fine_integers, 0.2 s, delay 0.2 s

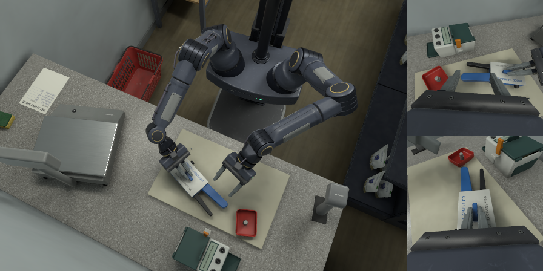R 670 -111 68, 35 64 -68, 88 -48 0, 11. L 681 42 157, 64 -34 -69, -47 -89 0, 70. Base. Camera 927 88 1306, -33 -15 -93, -34 94 -3
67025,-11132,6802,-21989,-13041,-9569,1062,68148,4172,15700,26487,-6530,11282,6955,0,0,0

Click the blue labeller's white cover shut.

66954,-11145,6989,-21928,-13012,-9659,48,68056,4201,15761,26484,-6532,11297,6955,10,-9,-7
